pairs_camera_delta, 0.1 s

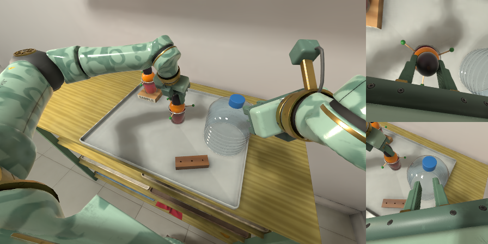R 164 -33 339, -3 -17 99, 94 -33 -2, 24. L -24 -90 575, 13 41 90, 90 33 -28, 39. Base. Head 26 48. Camera 492, 0 -67 -74

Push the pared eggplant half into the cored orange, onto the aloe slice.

R: position x=+0 y=-1 z=+2 rotation rx=-0.1 ry=+0.0 rz=+0.0 | L: position x=-1 y=+4 z=+3 rotation rx=-1.1 ry=-0.4 rz=+0.2 grip=-4 | base forward=+0 left=+0 turn_left=+0.0
